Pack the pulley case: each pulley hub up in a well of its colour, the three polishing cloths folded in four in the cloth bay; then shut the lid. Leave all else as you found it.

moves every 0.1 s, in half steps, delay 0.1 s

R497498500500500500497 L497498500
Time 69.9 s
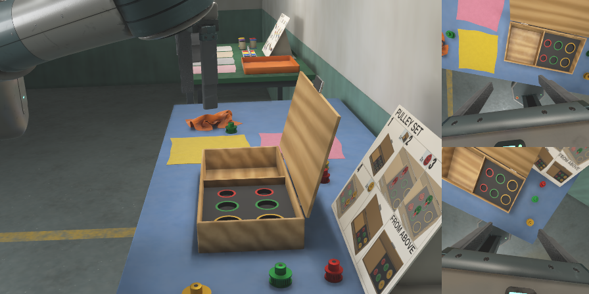C519 R489554477500600500535500406128e484500394 L477552584500600500535500406128e421495647

R501502499
R508506494500502500493
R518516487500506500500
R527522481500508500490
R538532476500510500500
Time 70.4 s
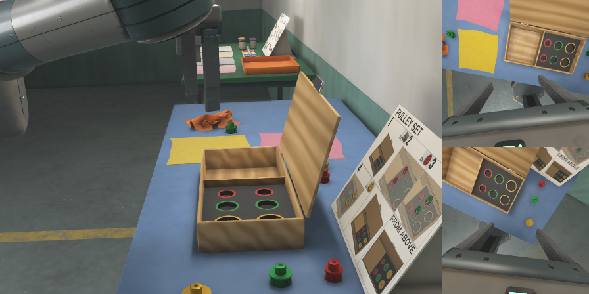C519 R491555476500600500533500406108e484501393 L477552584500600500535500406128e422495647

R549540470500512500486
R562550463499516499500
R572558455500520497486
R577564450500520497500
R582568448501522499487
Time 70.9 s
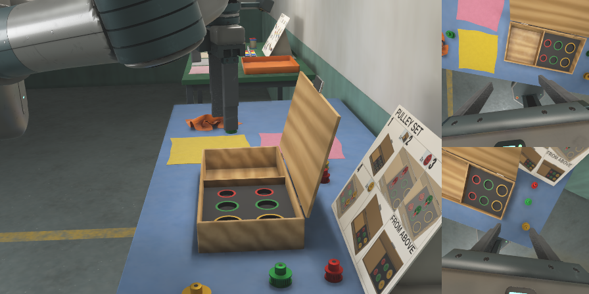C519 R502565469500600500524500403080e482507388 L477552584500600500535500406128e422495647

R583568447500522500500e488530480
R583570447499522499486
R583568450499522499500
R583570455500522497500
R585570465500518497500
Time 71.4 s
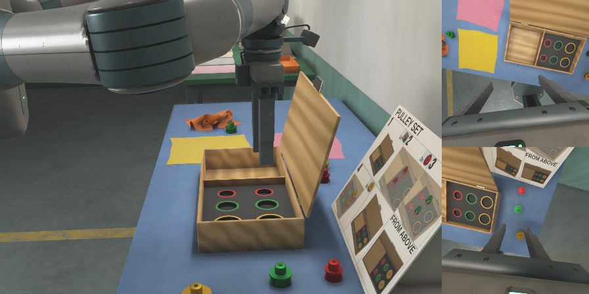C519 R519578459499600500509500400053e479513384 L477552584500600500535500406128e422496647

R586574478
R588574493
R588576508500502497497
R586578518500502497497
R585580522e547528566
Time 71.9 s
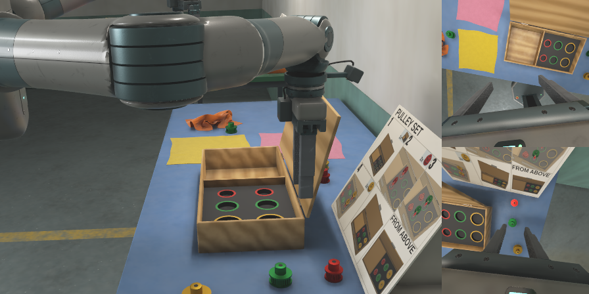C519 R537593456499600500502500400050e483519388 L477552584500600500535500406128e422495647

R578584520
R567588518
R550590515
R530586512
R514576508
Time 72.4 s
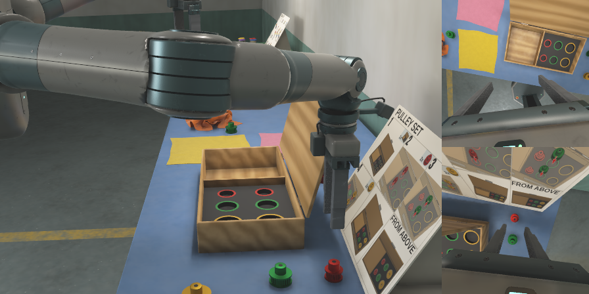C519 R551613459499600500502500400050e491527401 L477552584500600500535500406128e422495647

R503566503
R499550501
R499536501
R497522503
hold
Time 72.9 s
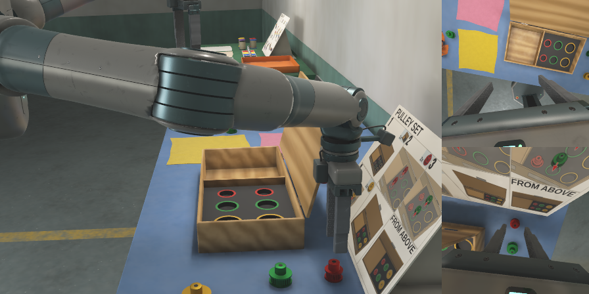C519 R552623459500600500502500400050e492532402 L477552584500600500535500406128e421495647

hold
R497500500
R497498500
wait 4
R496494501
hold
hold
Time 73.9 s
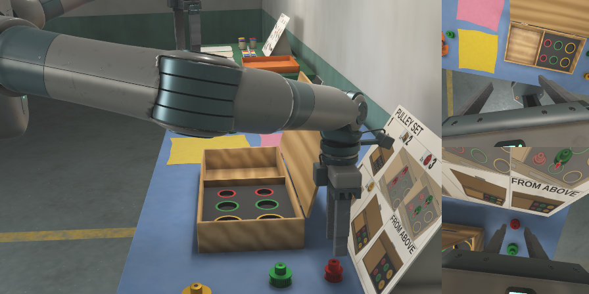C519 R552624460500600500502500400050e492532402 L477552584500600500535500406128e422495647

hold
hold
R496506501
R496516501500500500494
R494530500
R494540500500500500492
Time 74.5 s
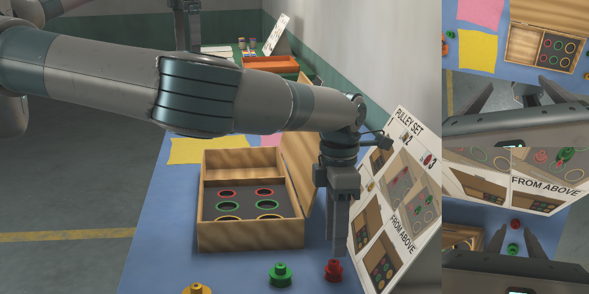C519 R551625460500600500502500400044e492533402 L477552584500600500535500406128e422495647

R494544500
R496544501
R496536501
R496526501
R496514501
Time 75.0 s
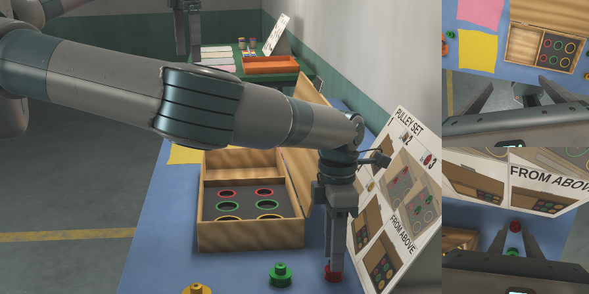C519 R551634460500600500502500400040e492537404 L477552584500600500535500406128e422495647

R496506501499500499497
R496502501500500500497
hold
R497498500500500500500
hold
hold
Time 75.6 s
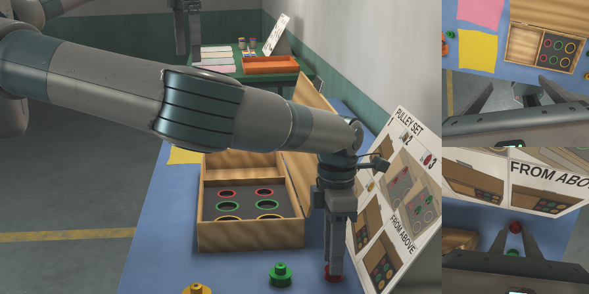C519 R551635460500600500502500400037e492538404 L477552584500600500535500406128e422495647

hold
R499496501500500500493
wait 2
R497498500500500500493
hold
R497498500500500500493
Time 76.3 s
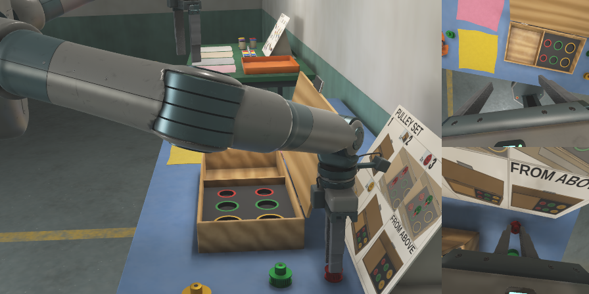C519 R551635460500600500502500400023e492538404 L477552584500600500535500406128e422495647

hold
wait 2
R497496503499500499493
R497496503499500499504
hold
R497496500500500500500
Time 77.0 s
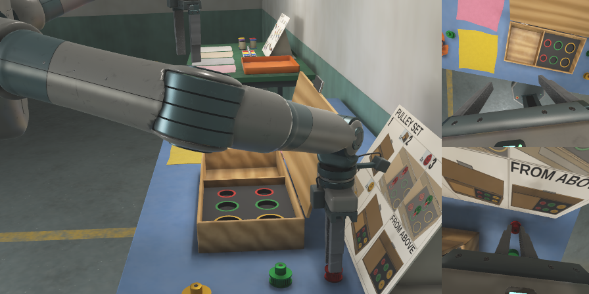C519 R551635460500600500502500400021e492538404 L477552584500600500535500406128e422495647

hold
hold
hold
hold
R496488501
R494478500e504488504
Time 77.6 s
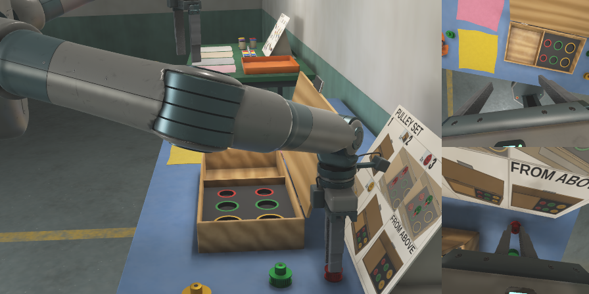C519 R551635460500600500502500400021e492538404 L477552584500600500535500406128e422495647

R493460501e501476496
R490446502
R484432502
R479420502
R459416505
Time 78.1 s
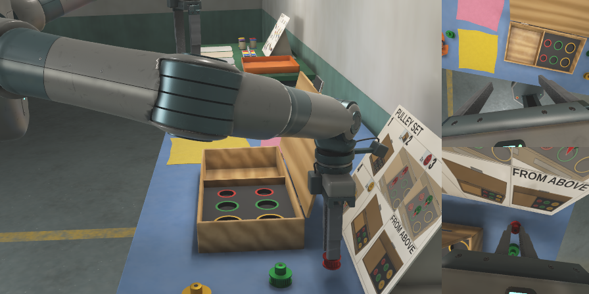C519 R549627460500600500502500400021e492534402 L477552584500600500535500406128e421496647

R439418508
R415428509
R400440514
R391448519
R393456527
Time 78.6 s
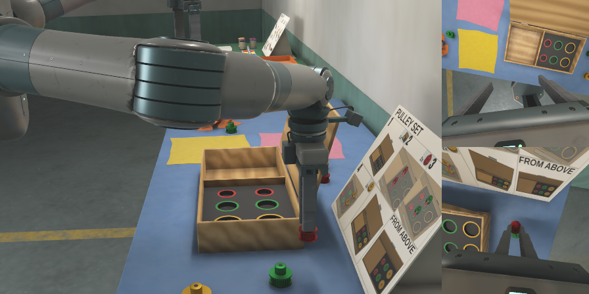C519 R536612462501600500502500400021e487527394 L477552584500600500535500406128e421496647

R407462543
R424470560e514486520
R446478584
R463486601
R478492613
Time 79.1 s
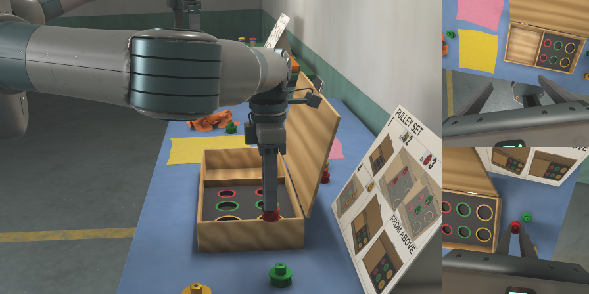C519 R520606474501600500502500400021e489524396 L477551584500600500535500406128e422495647

R487496622
R491498626
R493498627e552502618
R494498629e546502618
R497498629e541500618
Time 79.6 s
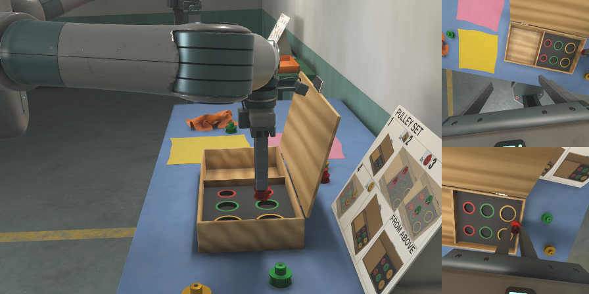C519 R519606498500600499502499400021e499524417 L477551584500600500535500406128e422495647

R500500626
R504502627
R510502624 L497498500
R513506624
R515510621
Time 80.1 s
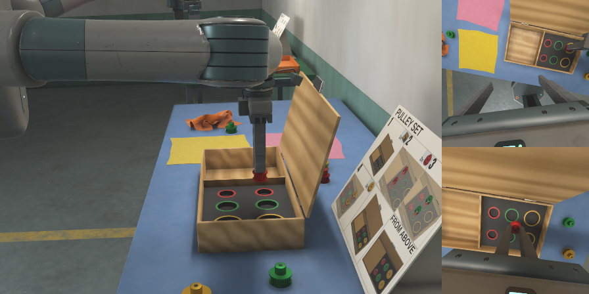C519 R520607521500600499502499400021e504525436 L477552584500600500535500406128e422495647

R517516614
R514528589
R510542561
R506550531
R502550513
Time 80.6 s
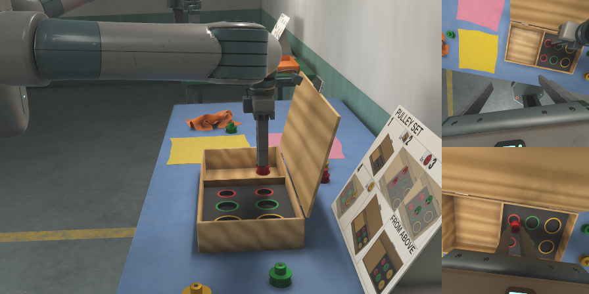C519 R523612540500600500502500400021e506529456 L477552585500600500535500406128e421495648

R500542503
R500530500
R499518499
hold
hold
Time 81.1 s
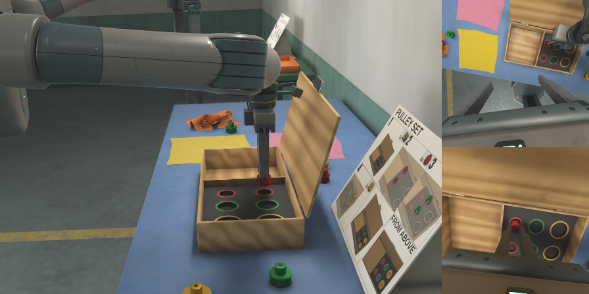C519 R523619541500600500502500400021e505534459 L477552584500600500535500406128e421495648

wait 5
R499498496
hold
hold
R499498499
hold
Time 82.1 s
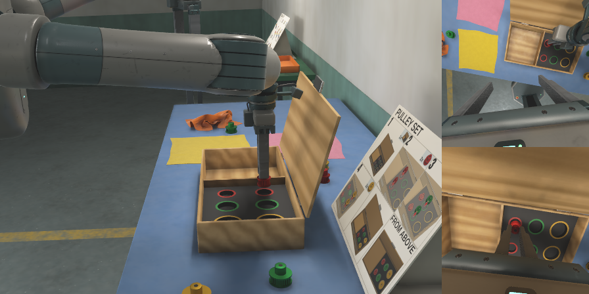C519 R523620540500600500502500400021e505534459 L477552584500600500535500406128e421495648

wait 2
R499500499
R499504499
R499508499
R497510500
R499510501
R499512501
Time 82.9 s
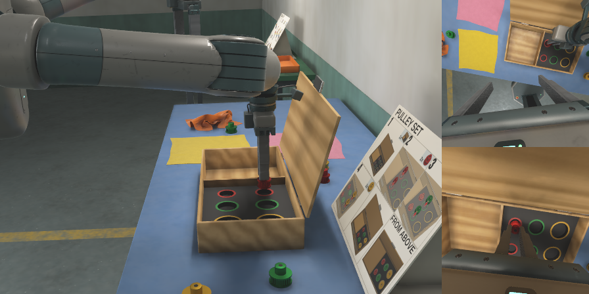C519 R523621540500600500502500400021e505535459 L477552584500600500535500406128e421495648

R500512500
R499514499
R499514499
R499514499
R499514499
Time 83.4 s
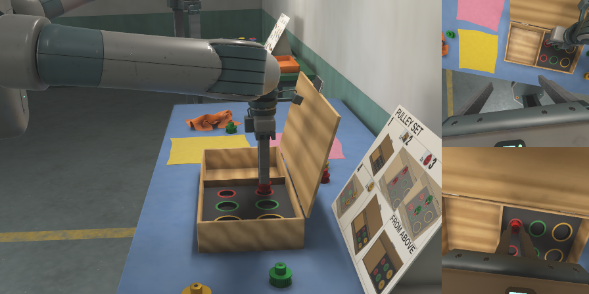C519 R523624540500600500502500400021e505537459 L477552584500600500535500406128e421495648

R499514499
R499514499
R499512499
R497512500
R497512500
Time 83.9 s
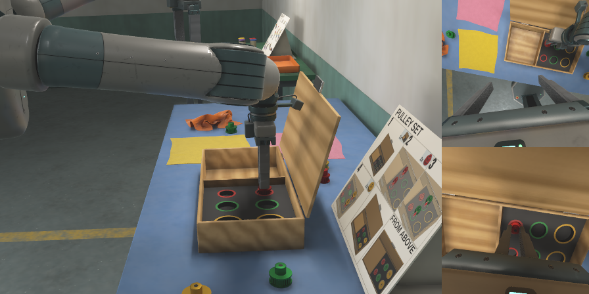C519 R523627540500600500502500400021e504539460 L477552584500600500535500406128e421495648

R499514499
R499498499
hold
hold
hold
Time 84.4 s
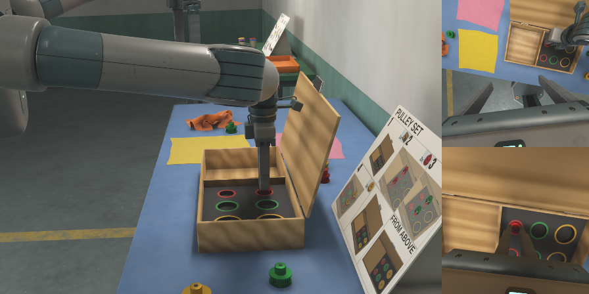C519 R523628540500600500502500400021e504539460 L477552584500600500535500406128e421495648

hold
hold
R497498500500500500518
hold
hold
hold
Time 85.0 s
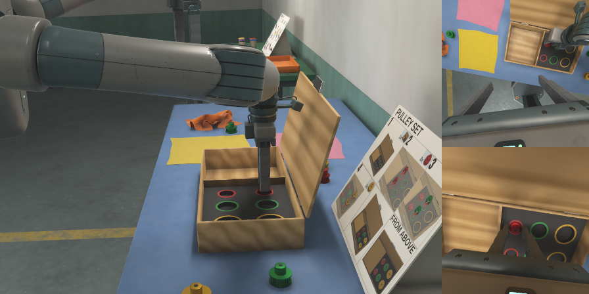C519 R523628541500600500502500400039e504539460 L477552584500600500535500406128e421495648

R497498497
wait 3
R499498499
hold
hold
R499488499
R499478499
R499462499
R497450497
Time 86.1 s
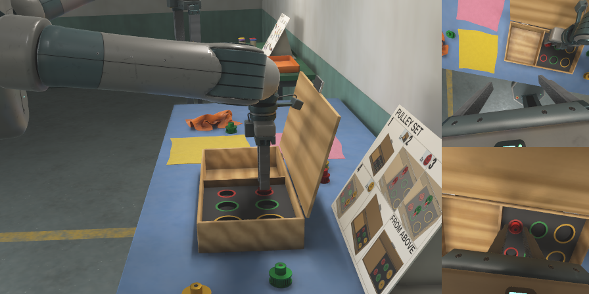C519 R523626540500600500502500400039e504538460 L477552584500600500535500406128e421495648

R499438493
R496434484
R495440462
R492452436
R491470410
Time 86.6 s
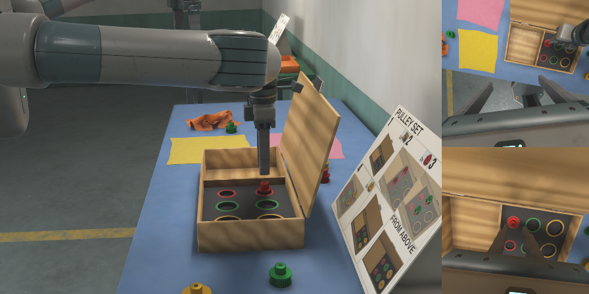C519 R523615537500600500502500400039e505532456 L477552585500600500535500406128e421495648

R490482393
R489490383
R487494378
R487496378
R487496378500500500503
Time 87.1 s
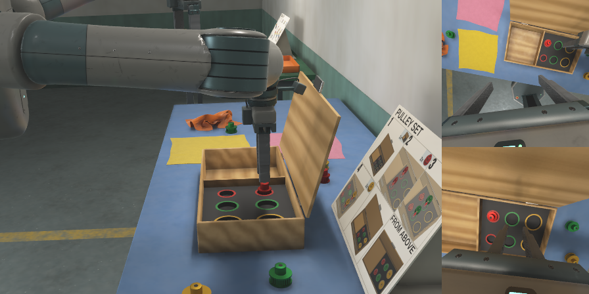C519 R522612516501600500502500400039e504529437 L477552584500600500535500406128e421495648

R492496380
R495498380e466490397
R502500381499500501500
R507500381
R510500381
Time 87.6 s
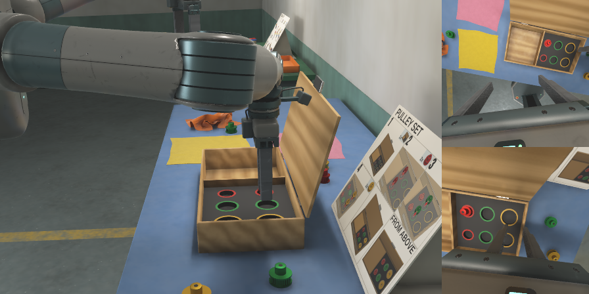C519 R521612493501600500502500400042e498528414 L477552584500600500535500406128e421495648

R510500381
R510502381
R510504381
R509514391
R508528407
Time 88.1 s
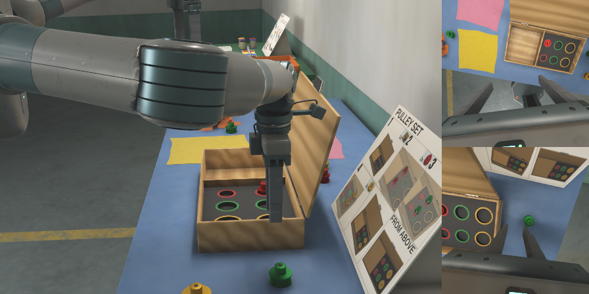C519 R524613469500600500502500400042e488528396 L477552584500600500535500406128e421495648

R505552432e474514466
R504572456e490524490
R503582477e500526503
R501582490
R500572497
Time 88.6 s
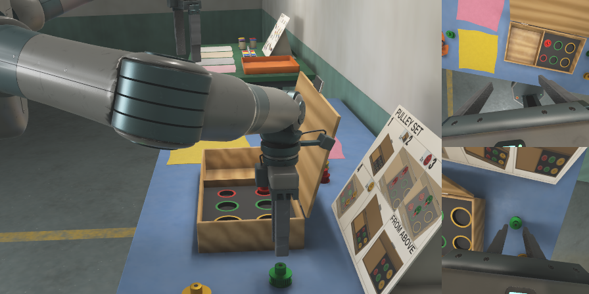C519 R525624458500600500502500400042e483531388 L477552584500600500535500406128e422495648

R497558500
R496542501
R497530500
R499518501
hold
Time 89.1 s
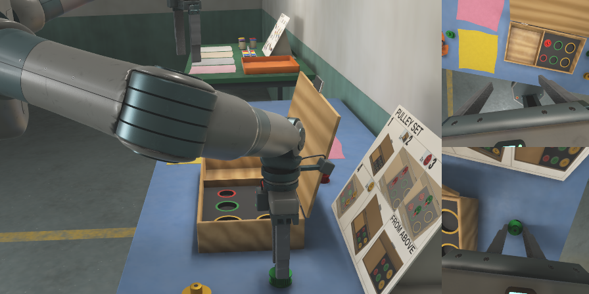C519 R525635458500600500502500400042e484535390 L477552584500600500535500406128e422495647

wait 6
R497496503
hold
hold
R499496501500500500493
R497498500
R497498500500500500493
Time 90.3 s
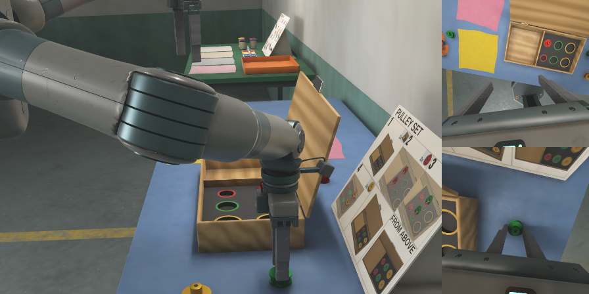C519 R525636458500600500502500400035e484536391 L477552584500600500535500406128e422495647

hold
R497498500500500500493
hold
R499498501500500500493
hold
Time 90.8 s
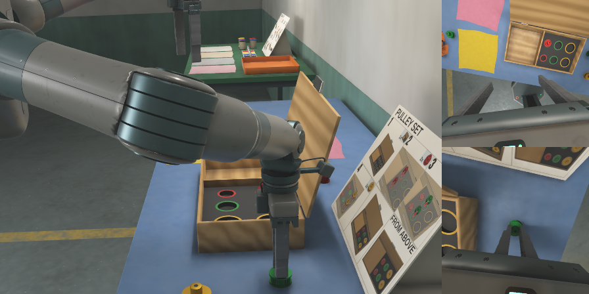C519 R525636458500600500502500400022e484536391 L477552584500600500535500406128e422495648

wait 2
R497488500
R497478500
R497460500
R496448501
R496430501
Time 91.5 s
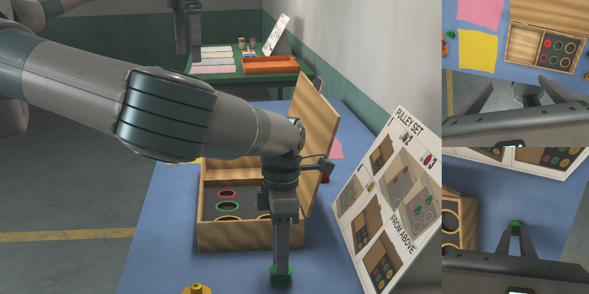C519 R525633458500600500502500400021e484535390 L477552584500600500535500406128e422495648

R497418503
R496408507
R496406516
R495418537e517470520
R495434559e530474538
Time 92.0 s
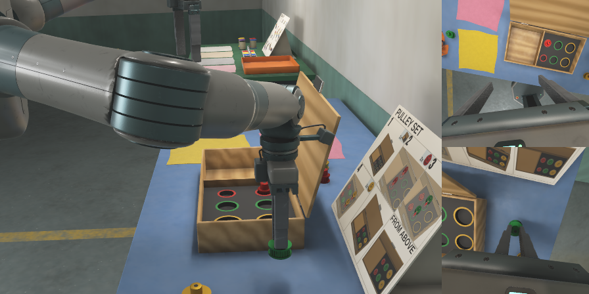C519 R525619459500600500502500400021e482530388 L477552584500600500535500406128e422495648

R497458583e544482560
R495476602
R495488613
R496494619
R496496622
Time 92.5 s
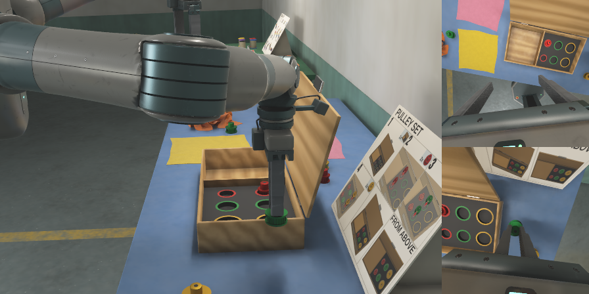C519 R524610474500600500502500400021e490526398 L477552584500600500535500406128e422495647

R496498622
R496498622
R496496622e541506610
R496496622e536502611
R494498620e532502613
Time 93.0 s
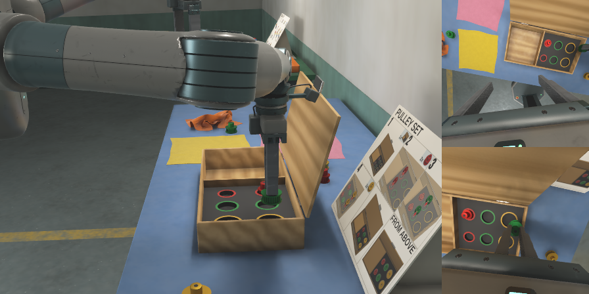C519 R524610498499600500502500400021e499528418 L477552584500600500535500406128e422495647

R494506615
R495514602
R495528576
R496544550
R496552524
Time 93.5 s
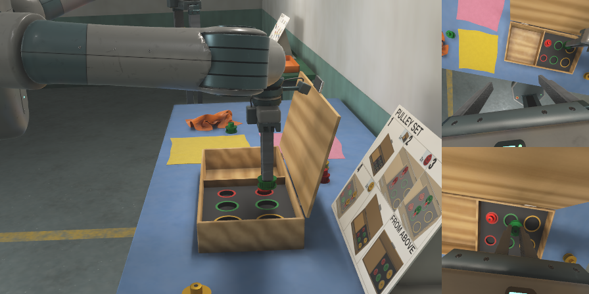C519 R524612519500600500502500400021e504529438 L477552584500600500535500406128e421495647

R499552510
R499540501
R499530499
R499516499
hold
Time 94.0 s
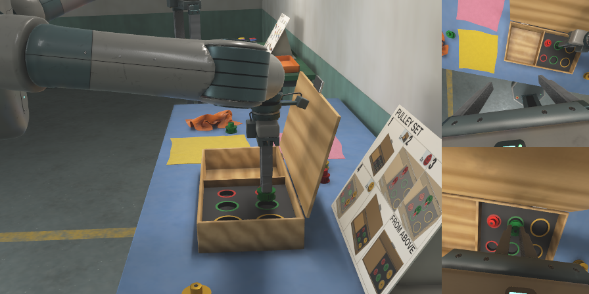C519 R524622523500600500502500400021e504535442 L477552584500600500535500406128e421495648

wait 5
R497498497
hold
hold
R499500499
R499502499
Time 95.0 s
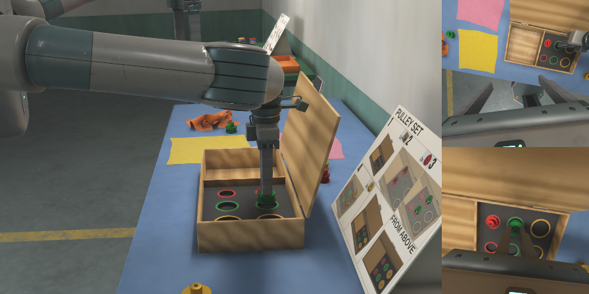C519 R524623522500600500502500400021e504535442 L477552584500600500535500406128e421495648

R499504499
R499506499
R499508499
R499510499
R499512499
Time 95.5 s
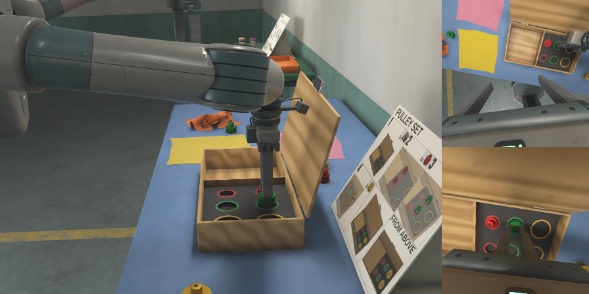C519 R524625522500600500502500400021e504536442 L477552584500600500535500406128e421495648

R499512499
R499514499
R497514500
R497514500
R499512499
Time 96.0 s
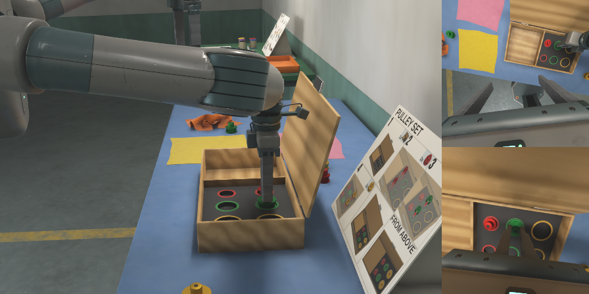C519 R524627522500600500502500400021e504538442 L477552584500600500535500406128e421495648

R500512500
R500510500
R499498499
hold
hold
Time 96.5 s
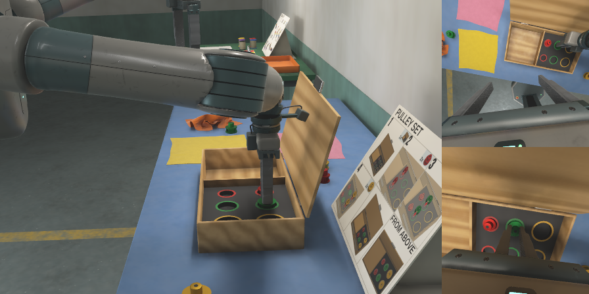C519 R524628522500600500502500400021e504539442 L477552584500600500535500406128e421495648

hold
hold
hold
R497498500500500500517
hold
hold
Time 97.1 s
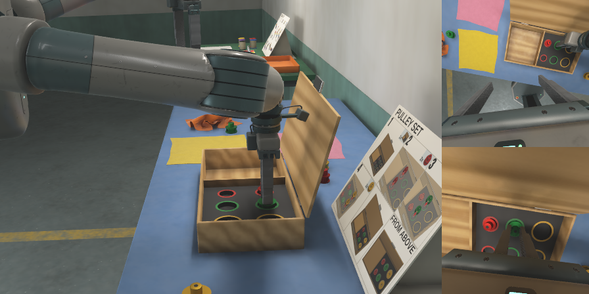C519 R524628522500600500502500400038e504539442 L477552584500600500535500406128e421495648

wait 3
R499488499
R499478499
R499460499
R499448499
R496434496
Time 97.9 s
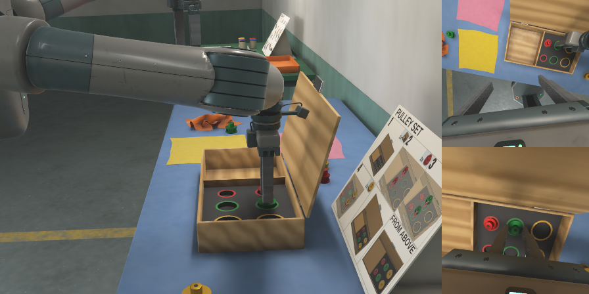C519 R524626522500600500502500400038e504537442 L477552584500600500535500406128e421495648

R491430489
R483434469
R473446448
R461466423500500500500
R451482404
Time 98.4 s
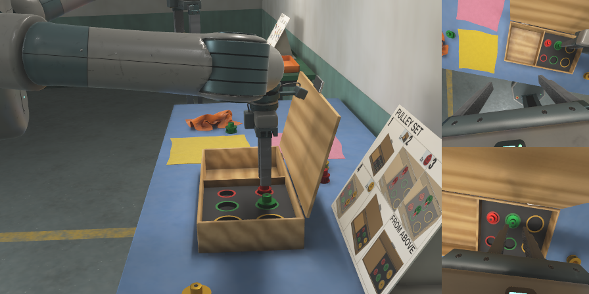C519 R522614519500600500502500400038e504531436 L477552585500600500535500406128e421495648

R445494393
R442500387
R442504387
R442504387e457494393
R441502389
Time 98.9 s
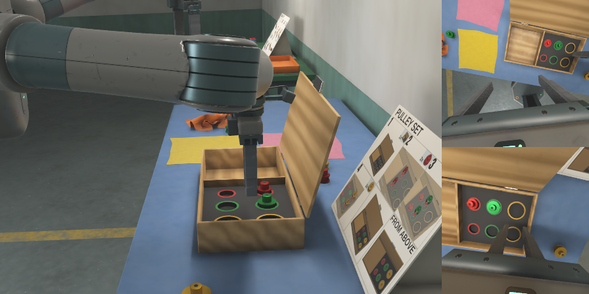C519 R512612499501600500502500400038e498530416 L477552584500600500535500406128e421495648

R441502389
R441502389
R442502387
R442502387
R442502387500500500503
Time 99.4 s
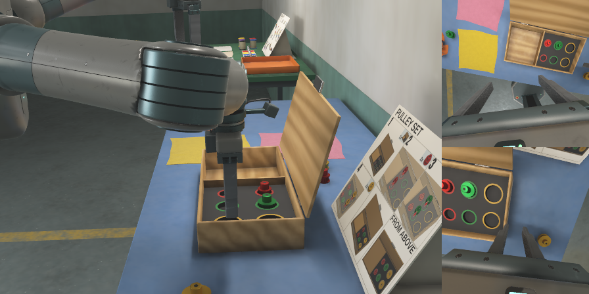C519 R501613477500600500502500400038e487529394 L477552584500600500535500406128e421495648

R441502389
R442504390
R445510396
R450520406
R458540425
